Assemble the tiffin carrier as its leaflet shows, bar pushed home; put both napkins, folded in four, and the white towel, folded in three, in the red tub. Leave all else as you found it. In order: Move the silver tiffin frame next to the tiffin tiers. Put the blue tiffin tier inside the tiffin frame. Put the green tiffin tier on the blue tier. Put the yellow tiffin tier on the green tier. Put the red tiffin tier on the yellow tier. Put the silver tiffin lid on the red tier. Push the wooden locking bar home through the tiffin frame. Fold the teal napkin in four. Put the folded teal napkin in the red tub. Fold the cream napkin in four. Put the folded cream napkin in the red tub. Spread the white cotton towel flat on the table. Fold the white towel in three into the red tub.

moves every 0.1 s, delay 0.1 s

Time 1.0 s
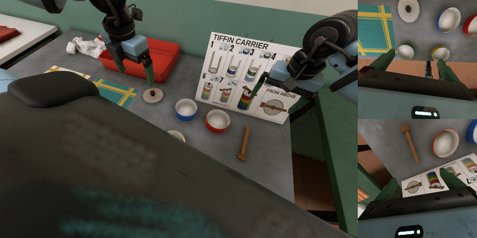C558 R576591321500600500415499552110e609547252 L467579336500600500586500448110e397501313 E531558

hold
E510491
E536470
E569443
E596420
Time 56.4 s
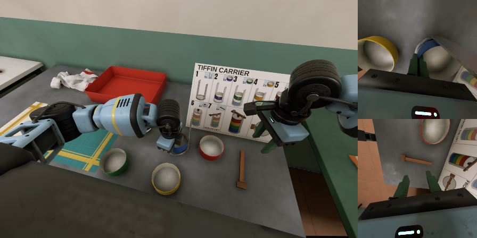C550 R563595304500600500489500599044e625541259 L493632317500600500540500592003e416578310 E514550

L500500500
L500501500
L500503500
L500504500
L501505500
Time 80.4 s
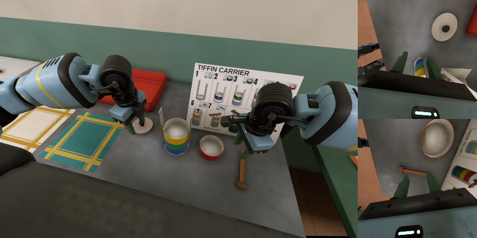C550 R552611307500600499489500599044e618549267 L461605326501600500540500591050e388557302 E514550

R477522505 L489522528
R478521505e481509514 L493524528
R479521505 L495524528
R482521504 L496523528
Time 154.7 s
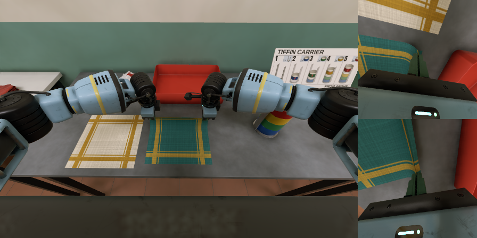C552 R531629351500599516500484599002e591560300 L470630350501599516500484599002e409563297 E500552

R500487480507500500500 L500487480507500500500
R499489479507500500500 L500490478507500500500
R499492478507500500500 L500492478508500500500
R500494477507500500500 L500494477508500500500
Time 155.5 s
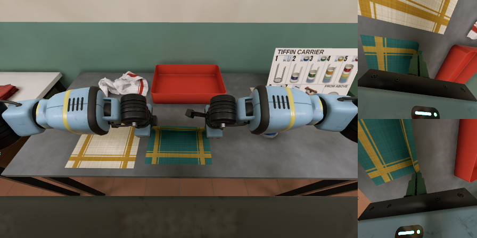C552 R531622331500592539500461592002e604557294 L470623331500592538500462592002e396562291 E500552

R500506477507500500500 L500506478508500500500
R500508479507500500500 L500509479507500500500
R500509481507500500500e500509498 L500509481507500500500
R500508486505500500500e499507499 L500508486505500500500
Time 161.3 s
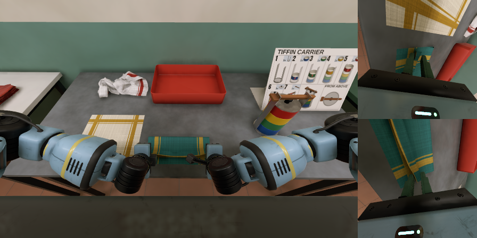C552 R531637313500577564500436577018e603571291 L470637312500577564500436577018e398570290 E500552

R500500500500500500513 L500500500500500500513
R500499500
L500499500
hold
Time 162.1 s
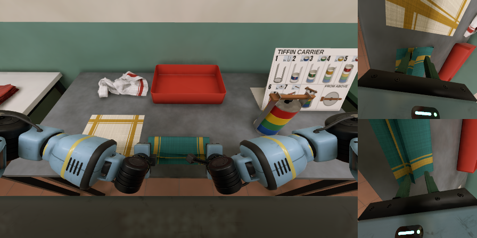C552 R531637313500577564500436577036e603571291 L470637312500577564500436577036e398570290 E500552

hold
hold
hold
hold
R500500500498500500500 L500501500497500500500
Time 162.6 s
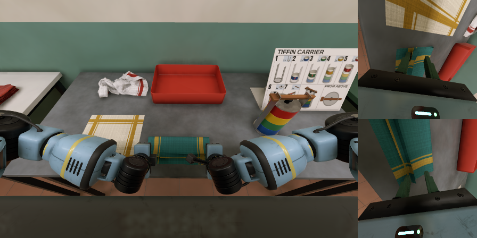C552 R531637313500577564500436577036e603571291 L470637312500577564500436577036e398570290 E500552

R500501500494500500503 L500501501494500500503
R500503501489500500500 L500502502489500500500
R500504502485500500503 L499504502485500501506
R501504502483501500500 L499505501482499501500
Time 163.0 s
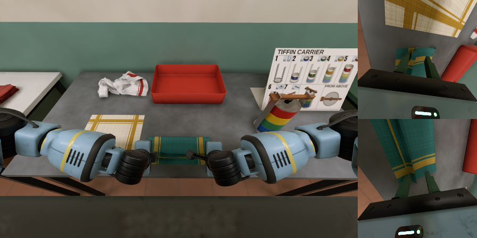C552 R530637313500583555499445583041e603569292 L470638313500584555500445584042e398568291 E500552

R501505501481501500500 L499506501481499500503
R500504501481500500503 L500505500481500500500
R500503500481500501505 L500504500481500500500
R500502499481500501500 L500503499481500500500
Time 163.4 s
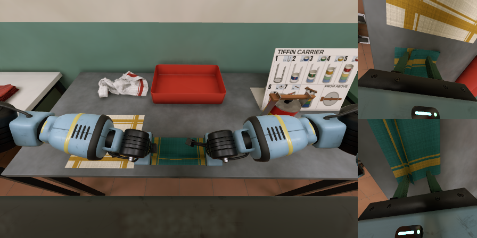C552 R531639314500595530500470595047e604565293 L470639313500596529500471596045e397563291 E500552

R500500499481500500500e496492505 L500501499481500500504
R499500498481500500500 L500500498481500500500e506494505
R500500497482500500503 L500500497482500500500
R500500496484500500500 L500500495484500500500
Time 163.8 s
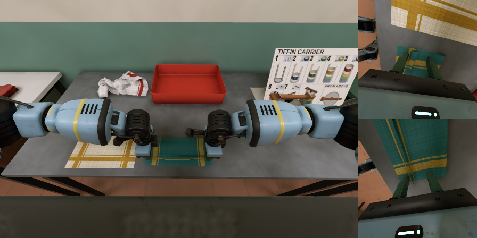C552 R531639313500600502500498600050e603562294 L470640312500600502500498600049e399561293 E500552

R500500494487500500500 L500500493487500500500
R500500492492500500500 L499500492493500500500
R500500491 L499501491
R501500491 L500501491
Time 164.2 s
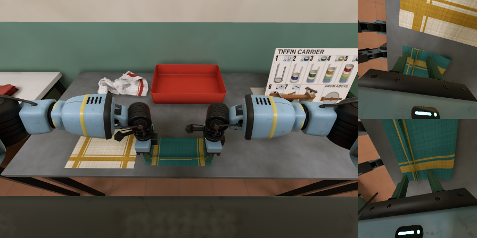C552 R530639310499599486500514599050e601563295 L470640309500599486500514599049e400561294 E500552

R501500491 L500500491
R500501491 L500500491
R500501491501500500500 L500500491
R500500491502500500500 L500500491501500500500
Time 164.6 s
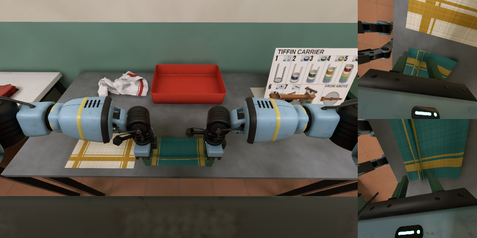C552 R531639306499599486500514599050e602563294 L470640305500599486500514599049e399562293 E500552

R500499491502500500500 L500500492503500500500
R499499491502500500500 L500500492503500500500
R500500491503500500500 L500499492503500500500
R500500492503500500500 L500499492502500500500
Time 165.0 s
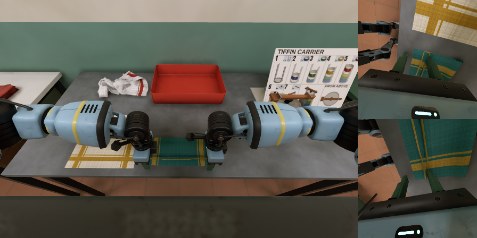C552 R530639302500599490500510599050e603563293 L470640301500599490500510599049e398562292 E500552

R500500492503500500500 L500500491502500500500
R500500491502500500500 L500501491503500500500
R500500491502500500500 L500501492503500500500
R500501492502500500500 L500501492502500500500
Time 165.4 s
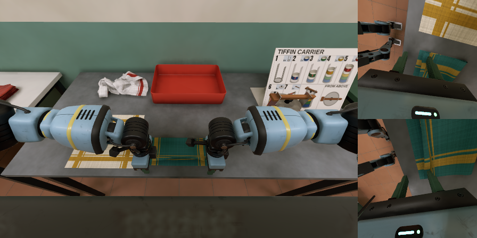C552 R531639298499600494500506600050e604564293 L470640298500600494500506600049e397562292 E500552

R500501492502500500500e500498500 L500501492502500500500
R500501492502500500500 L500501491502500500500
R499501492503500500500 L500501491502500500500
R500502491 L500501491502500500500
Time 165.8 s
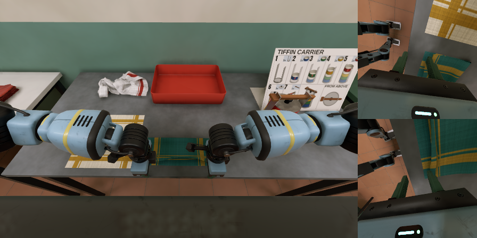C552 R531640295499600497500503600050e605564293 L470640294500600497500503600049e396563291 E500552

R500500491502500500500 L500500492502500500500e500498501
R500496492 L500496492
R500492493501500500500 L500492493501500500500
R500489495 L500489495
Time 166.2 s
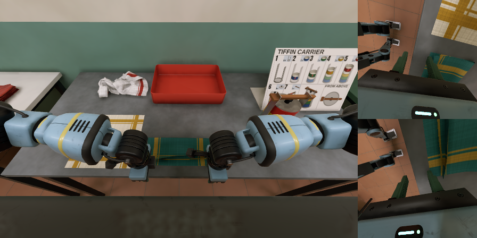C552 R530639291499600500500500600050e605564292 L470639290500600499500501600049e396562291 E500552

R501489495 L500489496
R501491496 L500491497
R500495498 L500495497
R499498499
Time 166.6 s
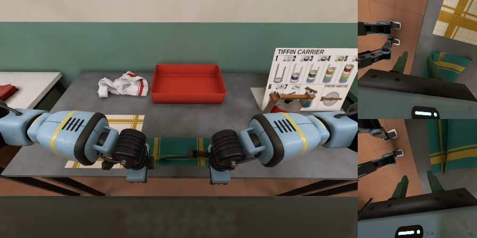C552 R531634289499600500500500600050e606563292 L470635289500600500500500600049e395561291 E500552

hold
hold
hold
R501499504500500500497 L502499503
R501499508500500500492 L505499506500500500494
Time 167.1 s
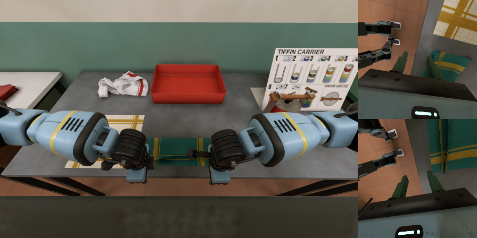C552 R531634289500600500500500600050e606562292 L470635289500600500500500600049e395560291 E500552

R501498515 L509498511
R500497520500500500486 L513497516500500500493
R500497523 L515496519
R501499523500499499484 L514497520
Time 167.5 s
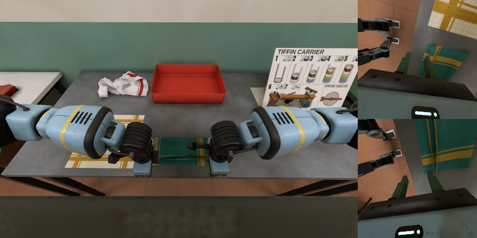C552 R531633296500600500500500600050e606561292 L474634294500600500500500600036e399560293 E500552

R501501522 L511500520
R500504520500500500500e496497503 L508504519
R500508515 L504509515
R500511511 L501511511500500501497
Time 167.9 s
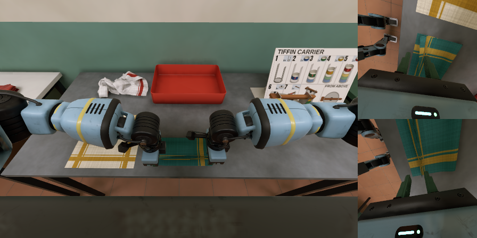C552 R531635306500600500500500600034e604560294 L479635303500600500500500600036e405560296 E500552

R500512505 L499512506500500501497
R500511502 L500511502
R500508500 L500508500
R500505500 L500505500
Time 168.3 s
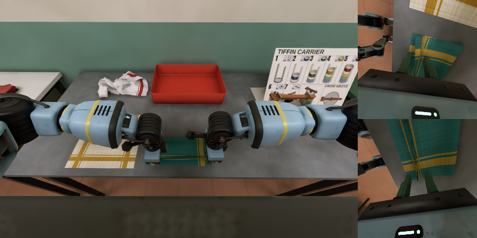C552 R531639308500600500500500600034e603562294 L479639305499600499500501600033e406562296 E500552

hold
R500501500 L500501500
hold
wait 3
R500500500500500500494 L500500500500500500495
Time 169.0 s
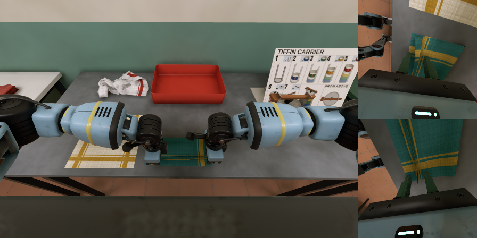C552 R531640308500600500500500600034e603563294 L479640305499600500500500600033e406563296 E500552

hold
hold
hold
R500500500500500500495 L500500500500500500495
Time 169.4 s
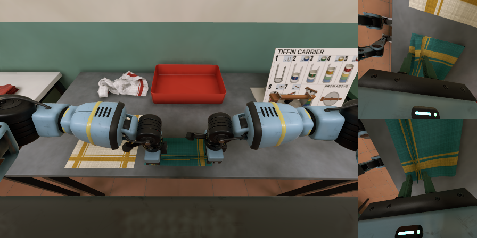C552 R531640308500600500500500600028e603563294 L479640305499600500500500600028e406563296 E500552

hold
R500500500500500500495 L500500500500500500495
hold
R500499500500500500496 L500499500500500500496
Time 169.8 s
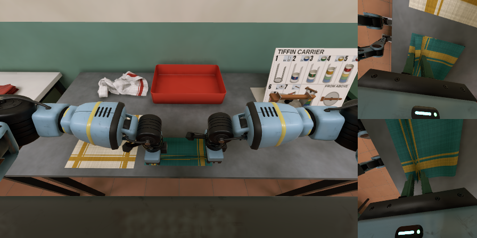C552 R531640308500600500500500600018e603563294 L479640305499600500500500600018e406563296 E500552

hold
R500500500
hold
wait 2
R500500500500500500486 L500500500500500500486
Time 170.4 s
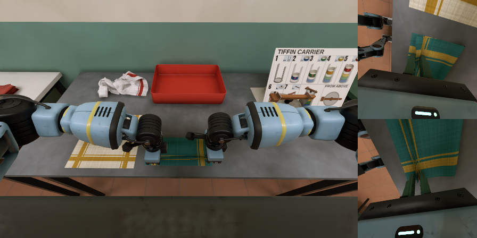C552 R531640308500600500500500600014e603563294 L479640305499600500500500600014e406563296 E500552

hold
hold
hold
hold
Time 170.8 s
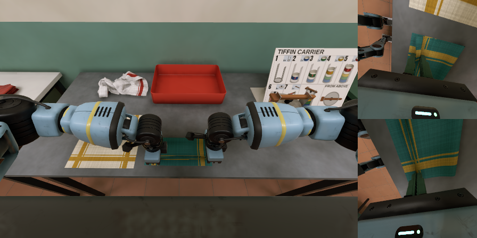C552 R531640308500600500500500600001e603563294 L479640305499600500500500600010e406563296 E500552

hold
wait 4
R500497501 L500498501
R500494502 L500494502
R500488505 L500488505
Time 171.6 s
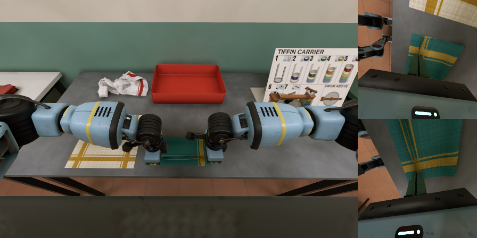C552 R531639308500600500500500600001e603562294 L479639305499600500500500600002e406562296 E500552

R500484506 L500484507501500499500e498487502
R500482507 L500482507
R500482508 L500481508
R500481509 L500481509
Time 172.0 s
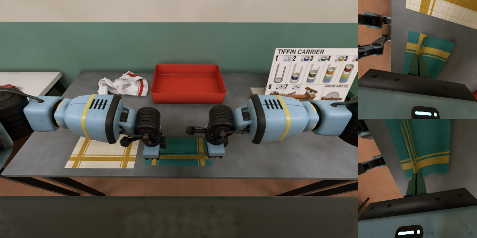C552 R531632311500600500500500600001e604558294 L479632308500600501500499600002e405557297 E500552

R500481510 L500481510
R500482511 L500482510
R500483510 L500482510
R500482511 L500482511
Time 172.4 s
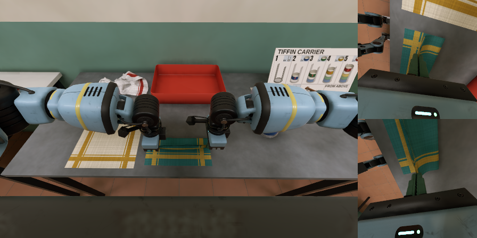C552 R531624315500600500500500600001e604554295 L479624312500600501500499600002e405553297 E500552

R500482512 L500482511
R500483511e498488502 L500482511
R500483512 L500482511
R500483512 L500483511
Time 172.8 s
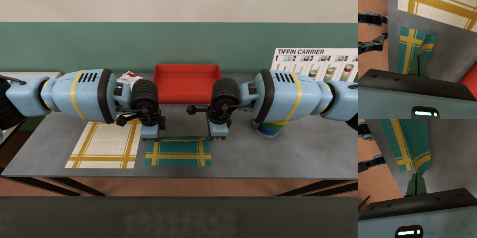C552 R531617319500600500500500600001e603550296 L479617316500600501500499600002e405550298 E500552

R500483511 L500483511
R500484511 L500483511
R500484510 L500484511
R500488508 L501488508
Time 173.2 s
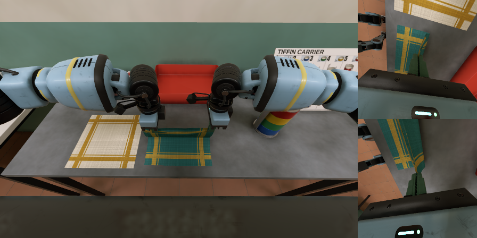C552 R531610324500600500500500600001e602547296 L479610321500600501500499600002e405546298 E500552

R500493505 L500493505
L500497502
hold
R500500500
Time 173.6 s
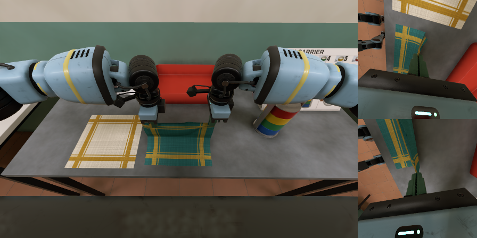C552 R531606326500600500500500600001e602545297 L479606323500600501500499600002e406544298 E500552

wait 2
R500502498502500500500 L500502498501500500500
R500505496504500500500 L500505496504500500500
R500509492507500500500 L500509493507500500500
R500513489510500500500 L500513491510501500500
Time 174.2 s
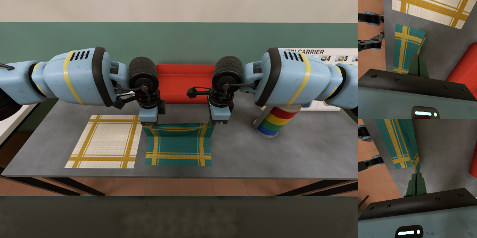C552 R531607326500600503500497600001e602545296 L479607323500600503500497600002e406545298 E500552

R500515488511500500500 L500515490512501500500
R500515488512500500500 L499516489512500500500
R500515488512500500500 L500515489512500500500e498505499
R500515488512500500500 L500516489512500500500e500506500
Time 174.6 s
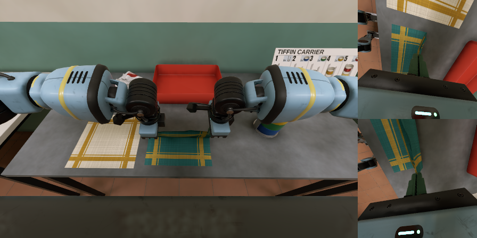C552 R531614320500598521500479598001e606549294 L479614318500598521500479598002e403548297 E500552

R500516488511500500500 L500516490511500500500e501509500
R500517488510500500500 L500517489510500500500e502512500
R500516488510500500500 L500516490510500500500e503513500
R500517488510500500500 L500517490510500500500e504515501
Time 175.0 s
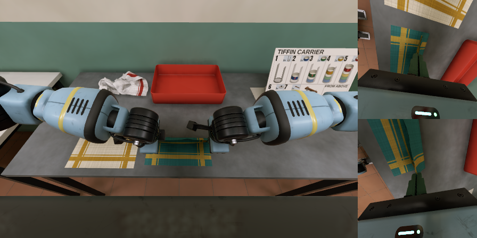C552 R531620316500594535500465594001e606553294 L479621314500594535500465594002e404551297 E500552

R500517489510500500500e496514501 L500517490510500500500e506516501
R500517490510500500500 L500517491511500500500
R499516490509500500500 L501517491509500499500
R499518490507500500500 L500519491506500499500
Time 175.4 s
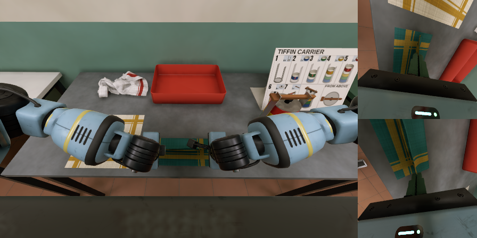C552 R531627311500587549500451587001e605559294 L479628310500587549500451587002e406558297 E500552

R500518491505500500500 L499518493505500500500
R500517492504500500500 L500517494504501500500
R500513494503500500500 L500513495503501500500
R500509497502500500500 L500509497
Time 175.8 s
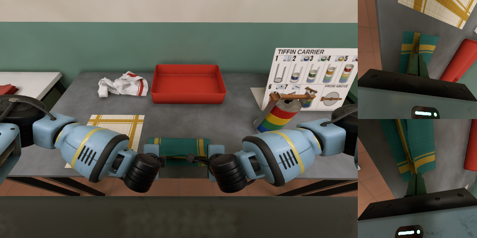C552 R531635307500583556500444583001e602567293 L479635306501583556500444583002e408565296 E500552

hold
R500501500
hold
hold
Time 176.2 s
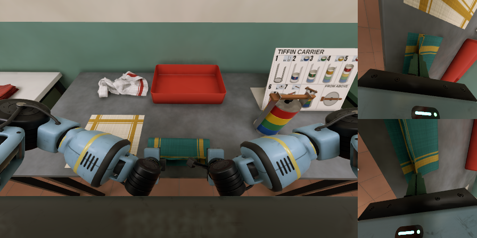C552 R531637306500582557500443582001e602569293 L479638305501582557501443582002e409567296 E500552

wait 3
R500500500500500500510 L500500500500499500510
R500501499498500500506 L500501499498499500506
R500501498495500500515 L500501498495500500512
R501502496490500500500 L499502496490500501500
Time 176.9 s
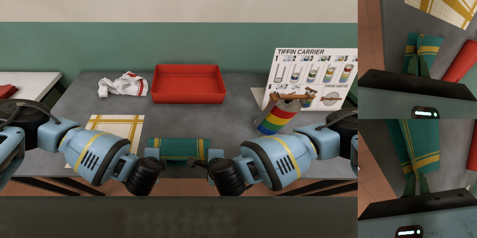C552 R531638306500584554500446584011e602568293 L479638305500584554500446584011e409567296 E500552

R500503494486500500514 L499503494486500501515
R500503492483500500500e503488502 L500503492483499500500e496490501
R500503490482500500504 L500504490482499500504
R500503489482500500500 L500503489482500500500
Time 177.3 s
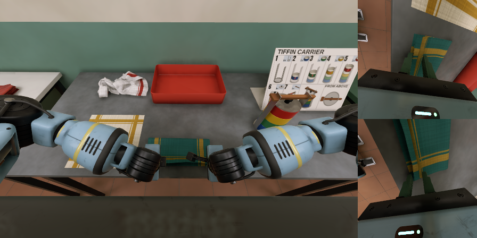C552 R531639302500594533500467594029e604564293 L479639302500594533499467594030e407563296 E500552

R500503488483500500500 L500503488483500500500
R500501487487500500500 L500502487488500500500
R500501487492500500500 L500502486492500500500
R500501486495500500500 L500501486495500500500
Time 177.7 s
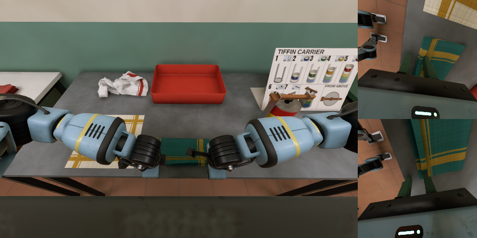C552 R531639298500599515500485599029e604563293 L479640297500599515500485599030e406563296 E500552

R500501486497500500500 L500500487496500500500
R500499485497500500500 L500499486497500500500
R500496484496500500505 L500496485497500500505
R500491484496500500500 L500491484496500500500
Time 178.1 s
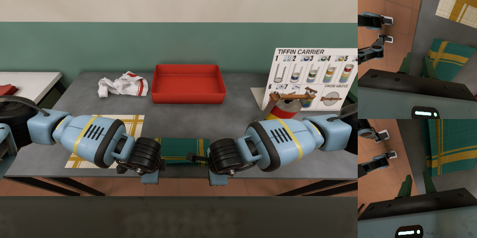C552 R531639290500600509500491600034e605564292 L479639290500600509500491600031e405564295 E500552

R500485486496500500504e502491501 L500486485496500500508
R500478491496500500500e502485502 L500479490496500500500
R500475496496500500500e503484502 L500474496495500500500
R501480499496500500500 L500479499496500500500
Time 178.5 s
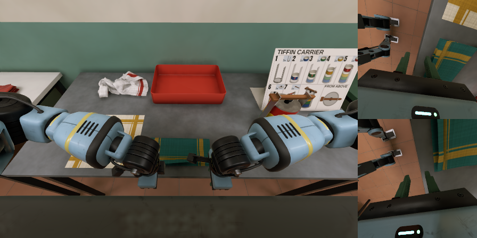C552 R531631286500600503500497600038e606559293 L479631286500600503500497600039e404560296 E500552

R500486500497500500500 L500486500498500500500
R500493500 L500494500
L500498500
hold
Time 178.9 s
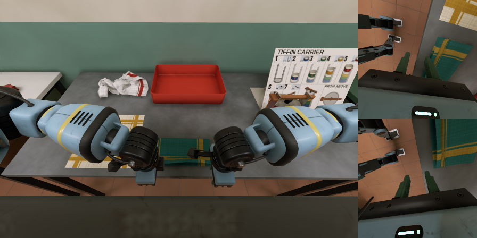C552 R531627286500600500500500600038e606557293 L479627286500600501500499600039e404558296 E500552

hold
R499500502500497500500 L498498501
R498498503500494500500 L494496502
R497496506500490500500 L488493504499500500500
R496495508500486500500 L482490506e482487493
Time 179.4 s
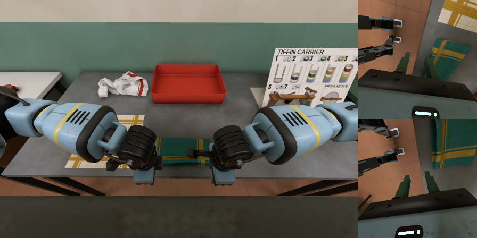C552 R530626288500600500491500600038e605556294 L476626286500600500500500600039e401556295 E500552

R495495509500483500500 L480488506
R495494509500482500500 L479487506
R494493510500482500500 L479487506
R494494510500482500500 L479488506
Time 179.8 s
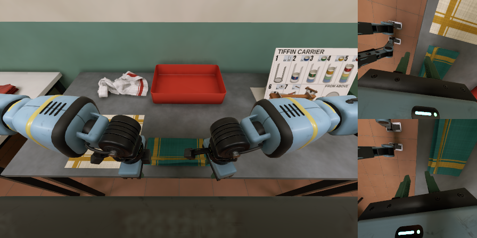C552 R528623291500600500469500595038e604554295 L468621289500600500500500600039e394551292 E500552

R494495510500482500500e493490504 L479489506
R493495510500482500500 L479489507
R492496510500482500500 L478489507499500501500
R491497510500482500500 L477490507
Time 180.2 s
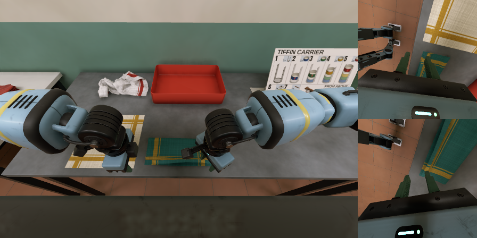C552 R525622295500600500444500583038e601550297 L459616291500600500500500600039e385548285 E500552

R489496511500482500500 L477491507
R486497512500482500500 L477492507
R485498513500482500500 L477493507
R484499513500482500500 L477493507
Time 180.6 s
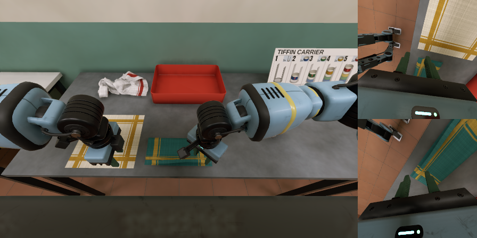C552 R520620300500600500424500565038e596549299 L449612294500600499500501600039e376545278 E500552

R483500512500482500500 L477494507
R482500513500482500500 L476494507
R482500513500482500500 L476493507
R482500512500482500500 L477493506
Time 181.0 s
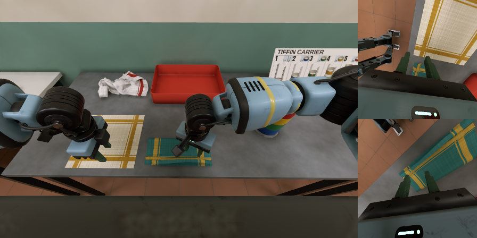C552 R513620306500600500409500542038e589549302 L439609297500600499500501600039e370544269 E500552

R482500512500482500500 L477493506
R483500513500482500500 L477493507e490495483
R483500513501483501500e483497504 L477494507e491495484
R484500512501484501500 L479494506
